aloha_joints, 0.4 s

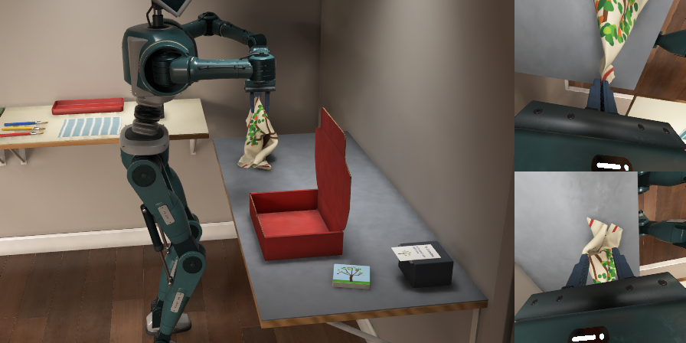R joints 92 17 -94 105 -89 86 -2, 386 -3 234, 0 1 -100, -100 1 0, 42. L joints 96 57 -101 115 90 -83 -35, 415 236 227, 2 1 -100, -100 6 -2, 3. Torso joints 457. Base. Camera 35 -2467 996, 13 92 -38, 99 -14 -1
[1.675, 0.991, -1.755, 2.008, 1.563, -1.454, -0.615, 0.03, 1.607, 0.305, -1.643, 1.828, -1.550, 1.494, -0.038, 0.38, 0.457, 0.000, 0.000, 0.000]

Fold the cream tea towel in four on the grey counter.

[1.600, 0.967, -1.780, 1.734, 1.504, -1.342, -0.984, 0.05, 1.547, 0.407, -1.699, 1.876, -1.629, 1.442, 0.312, 0.38, 0.458, 0.000, 0.000, 0.000]
